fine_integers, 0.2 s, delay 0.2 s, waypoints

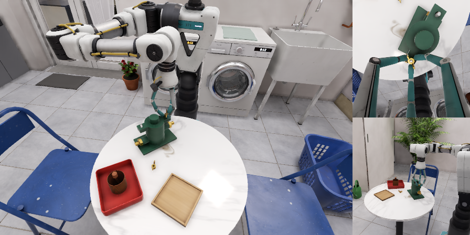R 381 -16 130, 0 0 -100, -66 -75 0, 18, tips 0 -15 200, 13 7 199, -15 8 200. Camera 911 156 594, -73 -18 -65, -27 96 4
38128,-1583,12979,-29388,11023,-11,1796,0,-1465,19984,1290,724,19938,-1477,778,20027

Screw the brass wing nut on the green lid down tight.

38196,-1685,12948,-27757,14799,-47,0,0,596,19119,-1295,-715,18710,1459,-782,18656
